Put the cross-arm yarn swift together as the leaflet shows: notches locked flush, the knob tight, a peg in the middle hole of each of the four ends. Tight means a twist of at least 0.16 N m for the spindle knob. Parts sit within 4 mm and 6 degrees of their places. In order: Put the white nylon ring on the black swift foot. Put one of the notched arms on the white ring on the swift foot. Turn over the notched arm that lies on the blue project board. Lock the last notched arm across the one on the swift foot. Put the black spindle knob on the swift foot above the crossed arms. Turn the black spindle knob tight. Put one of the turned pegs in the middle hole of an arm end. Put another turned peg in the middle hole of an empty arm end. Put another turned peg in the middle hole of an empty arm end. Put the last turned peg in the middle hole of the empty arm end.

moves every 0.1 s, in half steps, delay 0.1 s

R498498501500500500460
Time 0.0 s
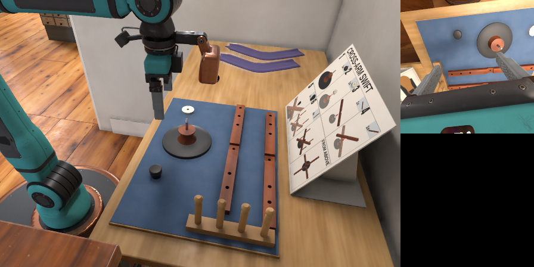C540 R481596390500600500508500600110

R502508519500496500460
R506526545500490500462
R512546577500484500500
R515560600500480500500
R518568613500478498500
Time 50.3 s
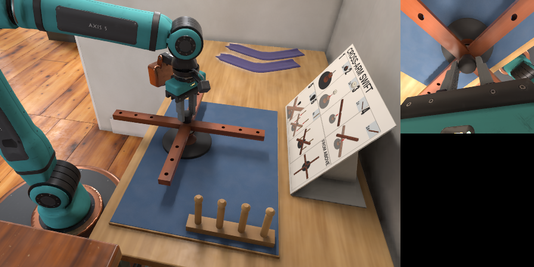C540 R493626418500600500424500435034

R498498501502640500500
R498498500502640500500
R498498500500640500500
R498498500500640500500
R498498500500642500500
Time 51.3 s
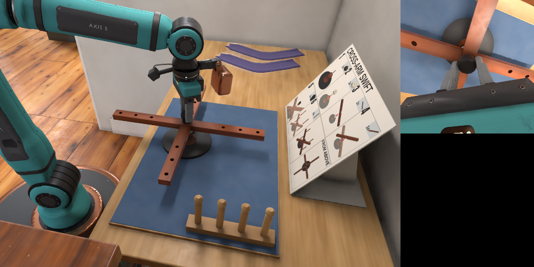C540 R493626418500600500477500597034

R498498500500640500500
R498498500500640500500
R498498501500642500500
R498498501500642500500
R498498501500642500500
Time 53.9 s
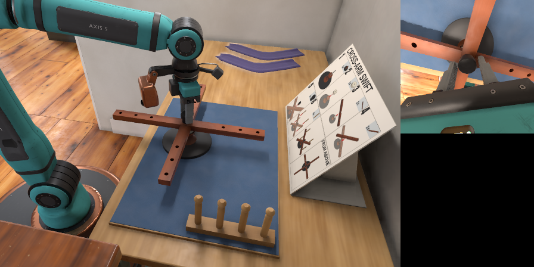C540 R493626418500600500533500406043

R498498500500364498500
R498498500500360498500
R498498500500360498500
R498498500498360500500
R498498500498360500500
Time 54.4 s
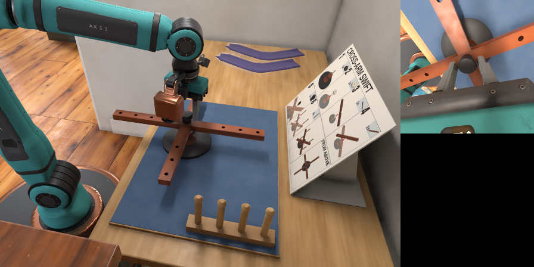C540 R493626418500600501596500472043

R498498500499360498500
R498498500500360498500
R498498500500360498500
R498498501500358500500
R498498501500358500500
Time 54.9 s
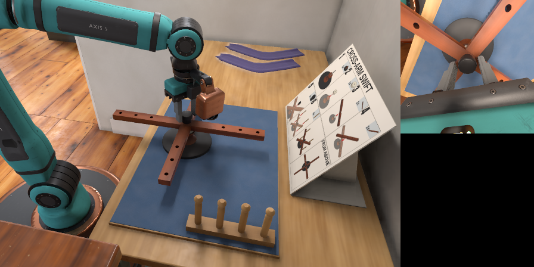C540 R493626418500600500573500568043

R498498500500360500500
R498498500500360500500
R498498500500360498500
R498498500500360498500
R498496500500360500500
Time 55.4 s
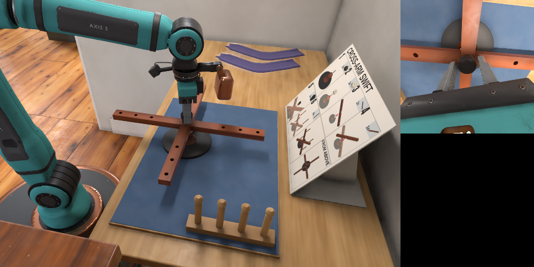C540 R493626418500600500479500598043

R498496500500360500500
R500498500500360500500
R498498500502360500500
R498498500500360500500
R498498500500360500500
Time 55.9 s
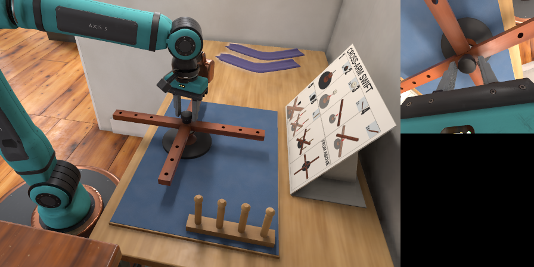C540 R493626418501600500410501543043

R498498500500360500500
R498498500500358500500
R500498500500358500500
R498498500500360500500
R498498500498368500500
